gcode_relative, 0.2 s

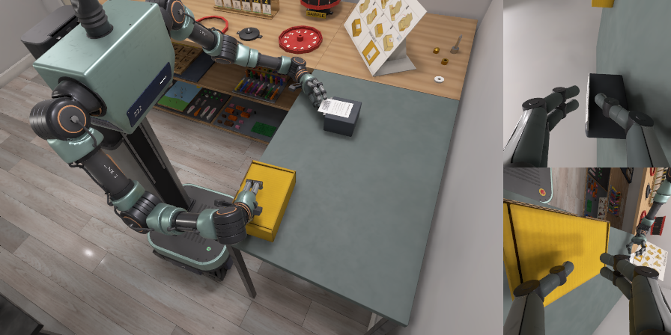R 478 -112 948, -9 74 -67, -9 67 74, 38, tips 0 -28 146, 12 27 146, -12 27 146. L 549 384 896, 66 -75 0, 0 0 -100, 23, tips 0 20 146, 12 -19 146, -12 -20 147. Base. Camera 736 -533 1764, -30 51 -81, 92 37 -11

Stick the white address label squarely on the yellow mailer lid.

T1 G91 G1 X0.0 Y0.0 Z0.0 A0.0 B0.0 C0.0 S37.6
T2 G91 G1 X9.6 Y-10.1 Z0.3 A0.0 B0.0 C0.0 S23.1
